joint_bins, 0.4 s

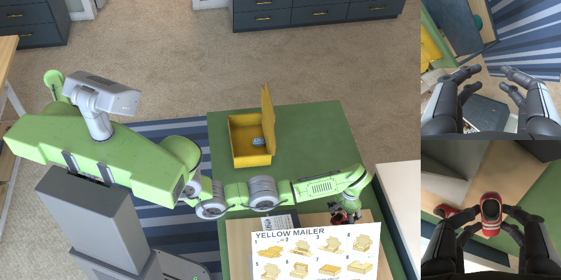R joints 62 27 51 25 45 -127 -75, 346 -687 918, 0 -1 -100, 52 85 -1, 31, tips 19 -23 146, 18 24 146, -18 25 146, -18 -24 146. L joints 47 3 73 27 94 -145 -61, 484 428 951, 28 -50 -82, -4 85 -53, 33, tips 18 24 146, 18 -24 147, -18 -24 146, -18 24 146. Torso joints 699. Base. Camera -533 -601 2350, 57 28 -78, 38 -92 -5

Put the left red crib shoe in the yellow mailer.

125 124 133 129 128 124 133 32 128 128 128 128 128 128 128 128 128 128 128 128 128 128 128 128 128 128 128 65 128 128 128 128 128 128 128 128 128 128 128 128 128 128 128 128
